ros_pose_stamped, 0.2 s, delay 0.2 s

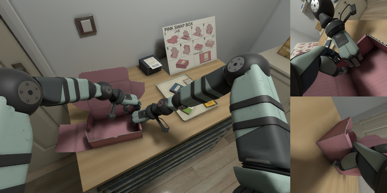R 492 -75 19, 30 8 -95, 8 99 11, 4, tips 12 27 105, 18 43 105, 4 45 103, -10 47 101. L 524 -60 86, 8 -2 -100, -12 99 -3, 27, tips 13 -19 105, 17 -60 105, 4 -56 103, -10 -60 102. Base. Head -14 49. Camera 127 -20 636, 64 -16 -75, -25 -97 0
right_pose: {position: {x: 0.4921, y: -0.0747, z: 0.0190}, orientation: {x: 0.050, y: 0.986, z: 0.046, w: 0.152}}
right_gripper: {position: 0.0043}
right_thumb: {thumb_x: 0.0119, thumb_y: 0.0271, thumb_z: 0.1047}
right_index: {index_x: 0.0183, index_y: 0.0432, index_z: 0.1049}
right_middle: {middle_x: 0.0038, middle_y: 0.0450, middle_z: 0.1028}
right_ring: {ring_x: -0.0097, ring_y: 0.0472, ring_z: 0.1012}
left_pose: {position: {x: 0.5236, y: -0.0600, z: 0.0860}, orientation: {x: -0.058, y: 0.998, z: -0.012, w: 0.038}}
left_gripper: {position: 0.0268}
left_thumb: {thumb_x: 0.0128, thumb_y: -0.0188, thumb_z: 0.1045}
left_index: {index_x: 0.0175, index_y: -0.0604, index_z: 0.1050}
left_middle: {middle_x: 0.0037, middle_y: -0.0560, middle_z: 0.1027}
left_ring: {ring_x: -0.0102, ring_y: -0.0597, ring_z: 0.1019}
base: {forward: 0.0000, left: 0.0000, turn_left: 0.000}
head: {pan: -0.250, tilt: 0.850}

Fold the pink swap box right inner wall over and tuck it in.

right_pose: {position: {x: 0.4917, y: -0.0747, z: 0.0201}, orientation: {x: 0.050, y: 0.986, z: 0.046, w: 0.151}}
right_gripper: {position: 0.0000}
right_thumb: {thumb_x: 0.0152, thumb_y: 0.0490, thumb_z: 0.0960}
right_index: {index_x: 0.0165, index_y: 0.0340, index_z: 0.1011}
right_middle: {middle_x: 0.0042, middle_y: 0.0372, middle_z: 0.0987}
right_ring: {ring_x: -0.0095, ring_y: 0.0452, ring_z: 0.1003}
left_pose: {position: {x: 0.5250, y: -0.0551, z: 0.0797}, orientation: {x: -0.042, y: 0.999, z: 0.004, w: 0.027}}
left_gripper: {position: 0.0302}
left_thumb: {thumb_x: 0.0129, thumb_y: -0.0185, thumb_z: 0.1046}
left_index: {index_x: 0.0179, index_y: -0.0584, index_z: 0.1057}
left_middle: {middle_x: 0.0025, middle_y: -0.0649, middle_z: 0.1078}
head: {pan: -0.249, tilt: 0.850}
